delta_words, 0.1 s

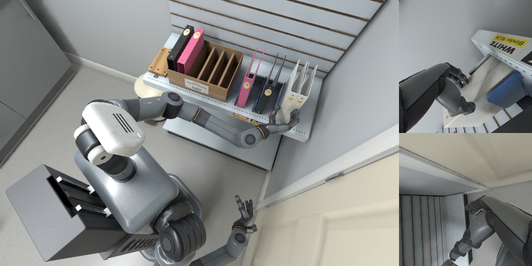R 211 1144 158, -9 17 98, 60 80 -8, 96, tips 17 -13 122, 29 106 123, 6 107 125, -18 107 121. L 367 855 488, 42 -11 90, -91 -6 41, 47, tips 17 -15 123, 26 -79 125, 6 -79 124, -15 -79 121. Base. Camera 1752, 0 91 41, 100 0 0

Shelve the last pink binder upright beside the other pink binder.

R right 0 L left 4 up 2 near 9 close 1t500499500i500500500m500499500r500503500 B500500500
